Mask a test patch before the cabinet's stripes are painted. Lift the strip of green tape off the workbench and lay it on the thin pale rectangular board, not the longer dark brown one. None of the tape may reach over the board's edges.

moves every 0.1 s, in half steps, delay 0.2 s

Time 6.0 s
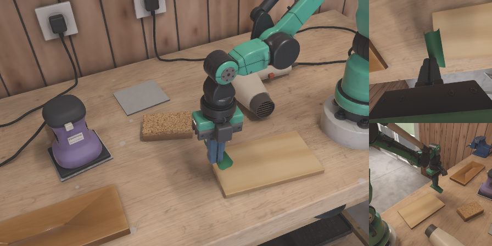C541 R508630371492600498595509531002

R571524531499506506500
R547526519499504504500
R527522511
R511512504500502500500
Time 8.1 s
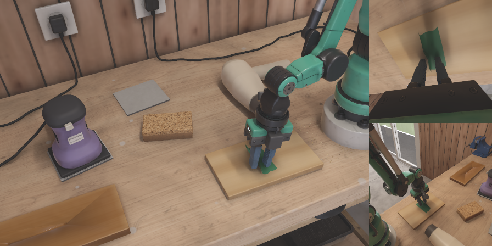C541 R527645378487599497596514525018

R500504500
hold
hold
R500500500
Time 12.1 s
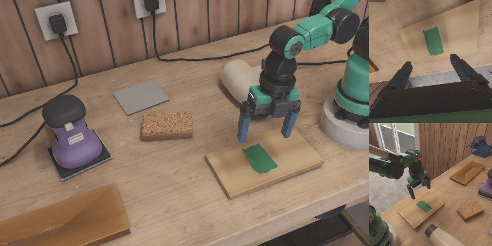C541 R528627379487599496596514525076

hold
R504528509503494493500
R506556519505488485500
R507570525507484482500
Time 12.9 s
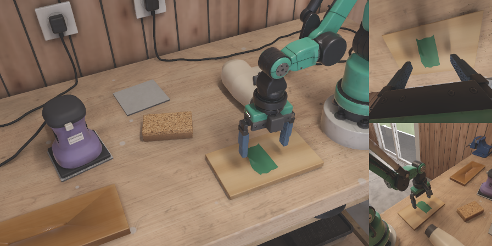C541 R529640383498600499594502534076

R498516500
R500508500
R500504500
R500504500
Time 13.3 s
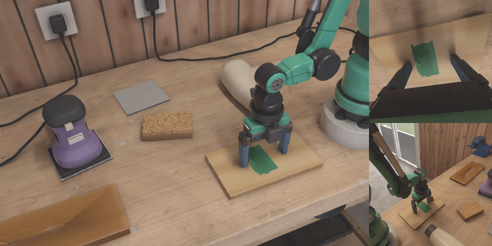C541 R530646384500600500594500535076

hold
hold
hold
hold
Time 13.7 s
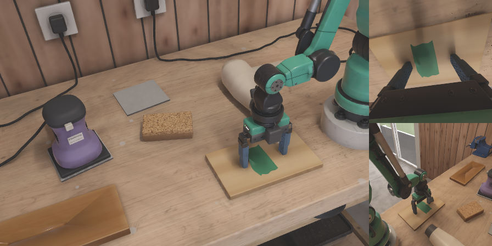C541 R530646384500600500594500535076

hold
hold
hold
hold
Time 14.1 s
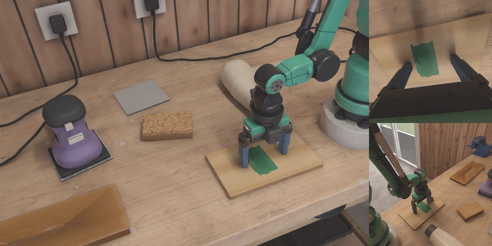C541 R530646384500600500594500535076

hold
hold
hold
hold
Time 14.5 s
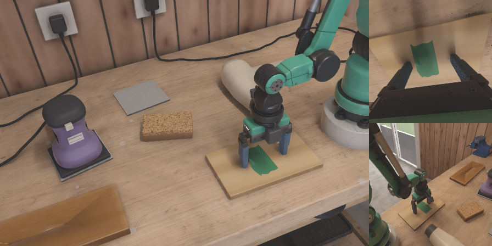C541 R530646384500600500594500535076

hold
R500500500
R500496500
R500494500
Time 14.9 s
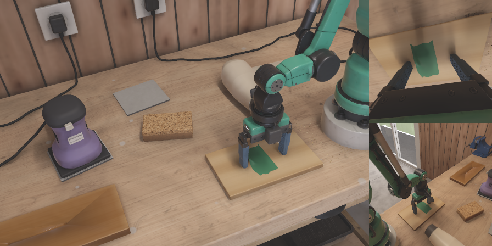C541 R530646384500600500594500535076

R500488498
R500478500
R500466500
R498454500
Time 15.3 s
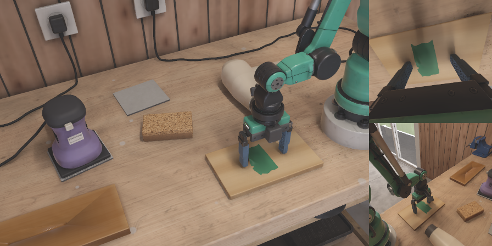C541 R530645384500600500594500535076

R500448500
R500450500
R500460500
R500476500
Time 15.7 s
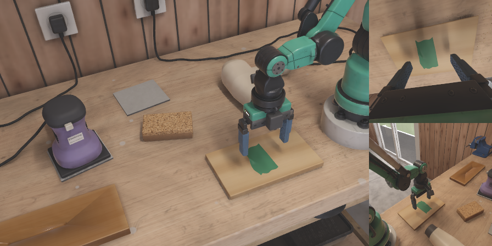C541 R530636384500600500594500535076

hold
hold
hold
hold
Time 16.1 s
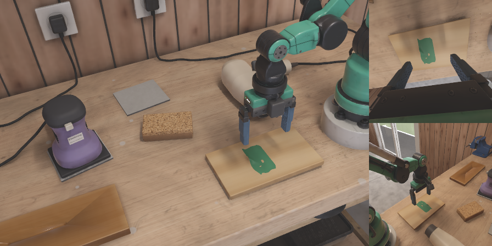C541 R530631384500600500594500535076

hold
hold
hold
hold
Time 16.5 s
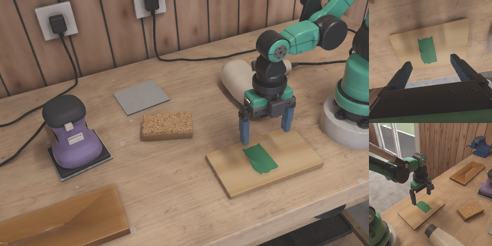C541 R530631384500600500594500535076

hold
hold
hold
hold
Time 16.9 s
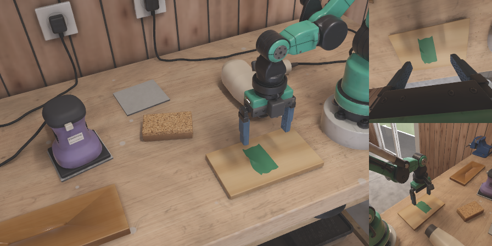C541 R530631384500600500594500535076

hold
hold
hold
hold
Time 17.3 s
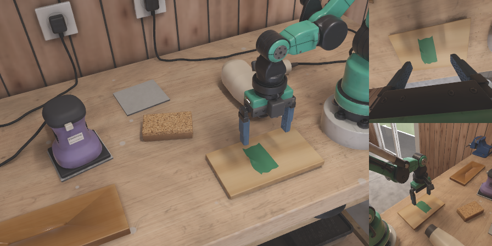C541 R530631384500600500594500535076

hold
hold
hold
hold
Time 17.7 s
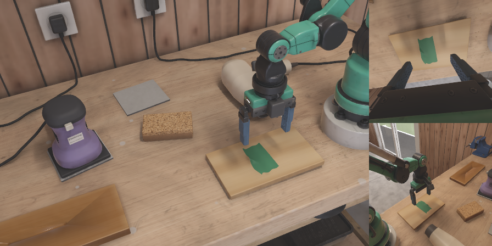C541 R530631384500600500594500535076

hold
hold
hold
hold
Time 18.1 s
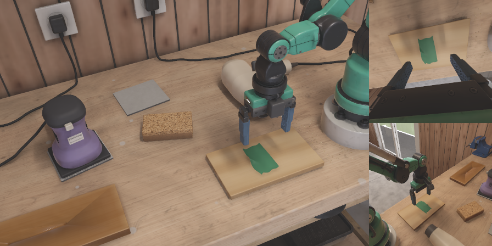C541 R530631384500600500594500535076

hold
R500522500
R500542500500498500500
R502554500
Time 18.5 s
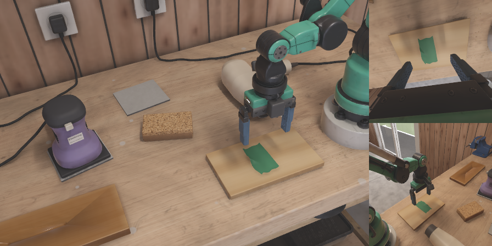C541 R530631384500600500594500535076

R502552500
R502546500
R500536500
R500524500
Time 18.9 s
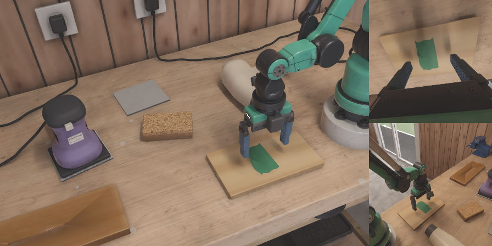C541 R530641384500600500593500536076

R500516500
hold
R500504500
R500506500
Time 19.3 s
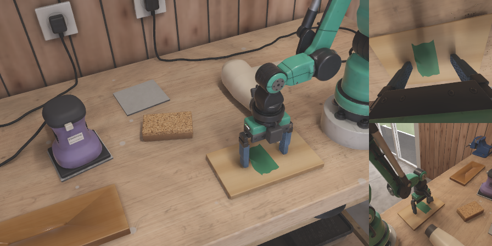C541 R530646384500600500593500536076

hold
hold
hold
hold
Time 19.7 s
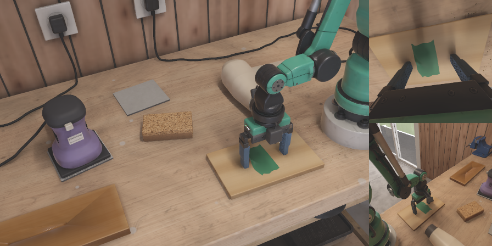C541 R530646384500600500593500536076

R500504500500500500500
hold
hold
hold
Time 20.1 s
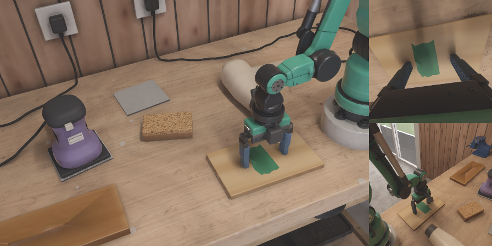C541 R530646384500600500593500536076

hold
hold
hold
hold
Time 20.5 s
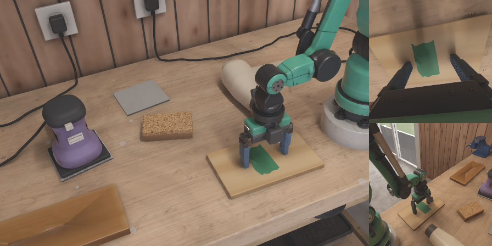C541 R530646384500600500593500536076

hold
hold
hold
hold
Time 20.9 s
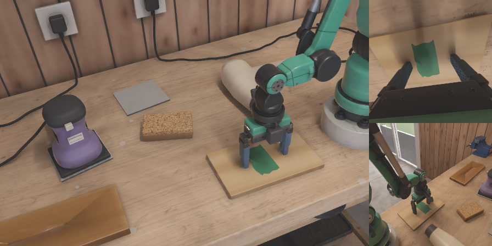C541 R530646384500600500593500536076

hold
hold
hold
hold
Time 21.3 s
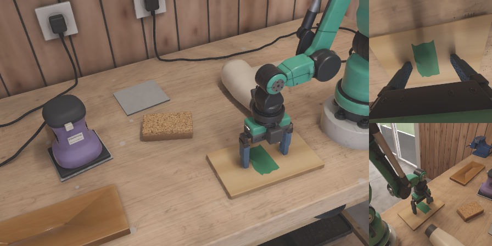C541 R530646384500600500593500536076

hold
hold
hold
hold
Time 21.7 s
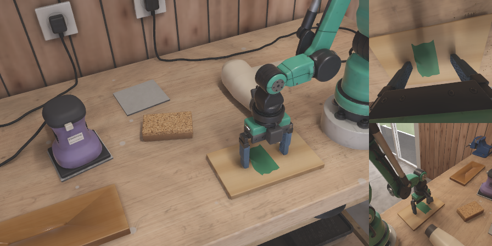C541 R530646384500600500593500536076

R498502500
R498498500
R498494500
R500488500
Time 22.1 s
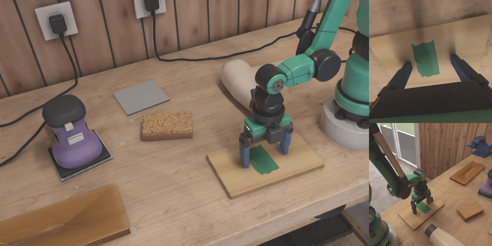C541 R530646384500600500593500536076

R500478500
R500466500
R500454500
R500448500
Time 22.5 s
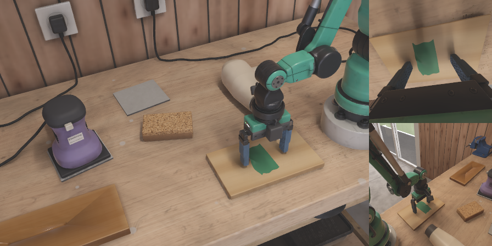C541 R530644384500600500593500536076

R500450500
R500460500
R500476500
hold
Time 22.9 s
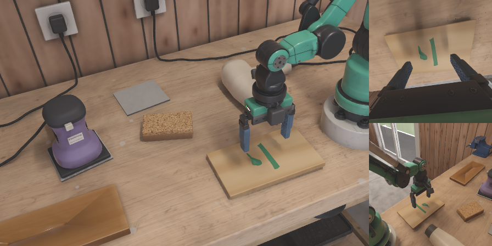C541 R530634384500600500593500536076

hold
hold
hold
hold
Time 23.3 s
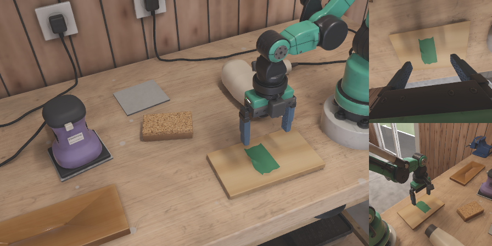C541 R530631384500600500593500536076

hold
hold
hold
hold
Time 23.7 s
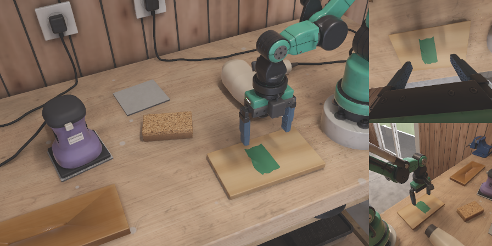C541 R530631384500600500593500536076

hold
hold
hold
hold
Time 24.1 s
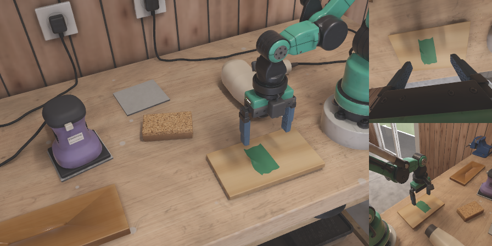C541 R530631384500600500593500536076

hold
hold
hold
hold
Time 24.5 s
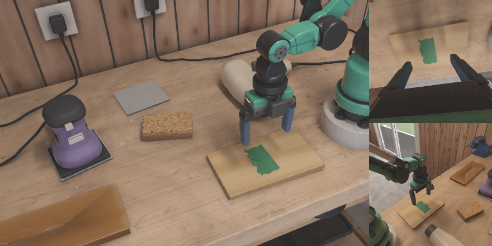C541 R530631384500600500593500536076

hold
hold
hold
hold
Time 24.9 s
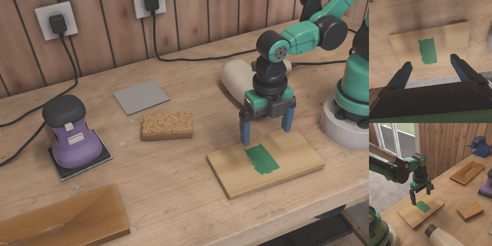C541 R530631384500600500593500536076

hold
hold
hold
hold
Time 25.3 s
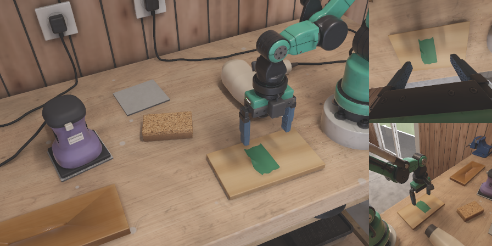C541 R530631384500600500593500536076

hold
hold
hold
hold
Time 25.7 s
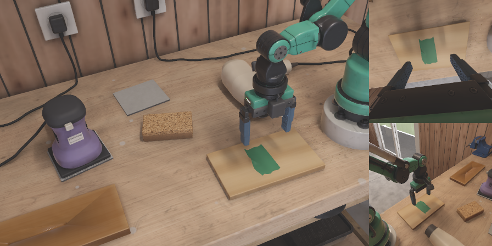C541 R530631384500600500593500536076

hold
hold
hold
hold
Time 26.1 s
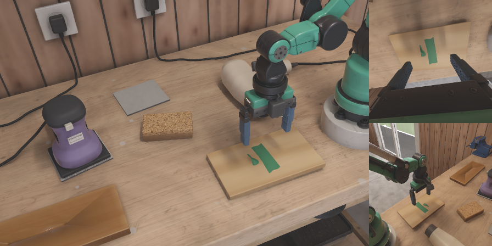C541 R530631384500600500593500536076

hold
hold
hold
hold
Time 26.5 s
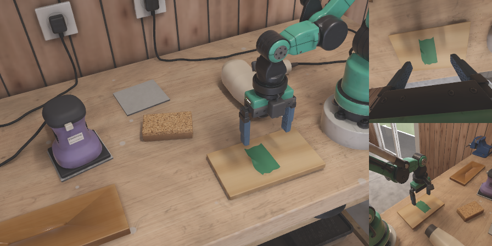C541 R530631384500600500593500536076

hold
hold
hold
hold
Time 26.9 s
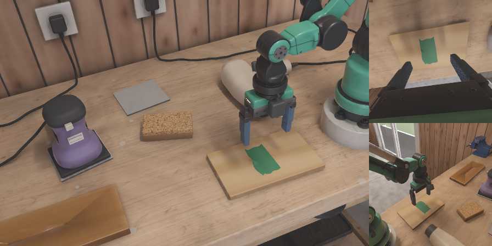C541 R530631384500600500593500536076

hold
hold
hold
hold
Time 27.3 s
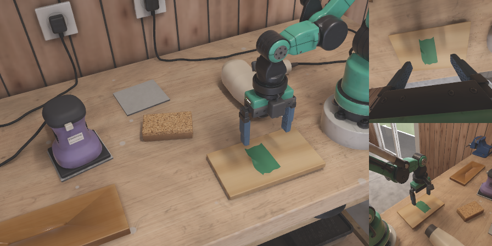C541 R530631384500600500593500536076

hold
hold
hold
hold
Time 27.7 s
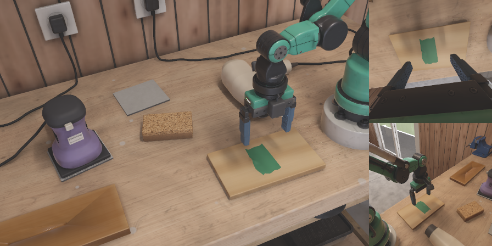C541 R530631384500600500593500536076

hold
hold
hold
hold
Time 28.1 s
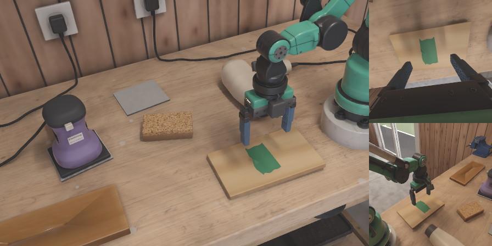C541 R530631384500600500593500536076

hold
hold
hold
hold
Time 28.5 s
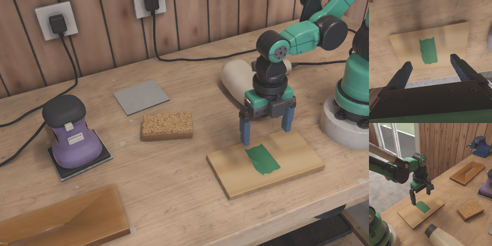C541 R530631384500600500593500536076

hold
hold
hold
hold
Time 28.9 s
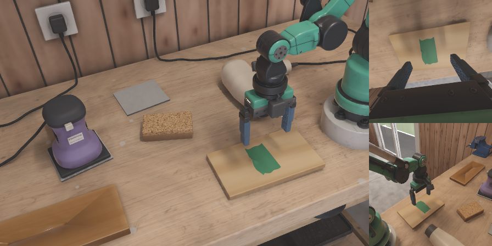C541 R530631384500600500593500536076

hold
hold
hold
hold
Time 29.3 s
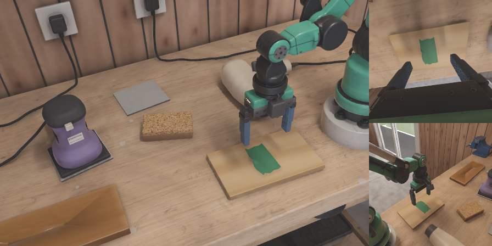C541 R530631384500600500593500536076

hold
hold
hold
hold
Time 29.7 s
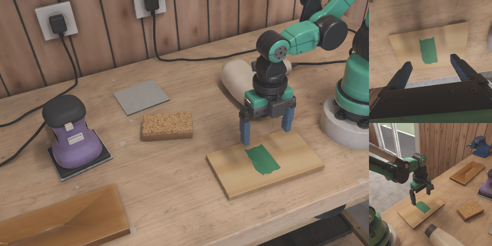C541 R530631384500600500593500536076

hold
hold
hold
hold
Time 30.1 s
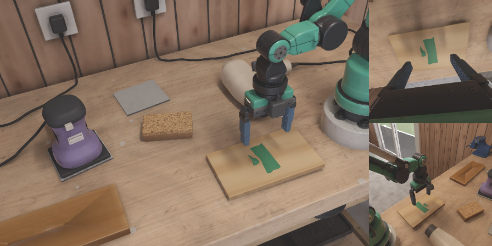C541 R530631384500600500593500536076

hold
hold
hold
hold
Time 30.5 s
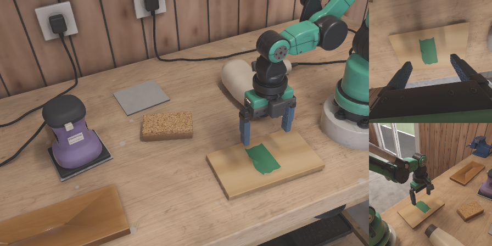C541 R530631384500600500593500536076

hold
hold
hold
hold
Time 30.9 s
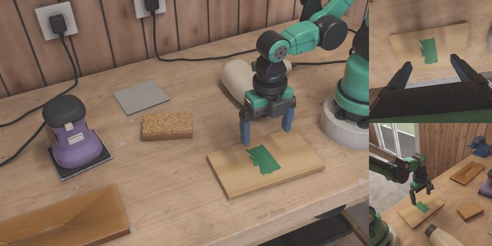C541 R530631384500600500593500536076

hold
hold
hold
hold
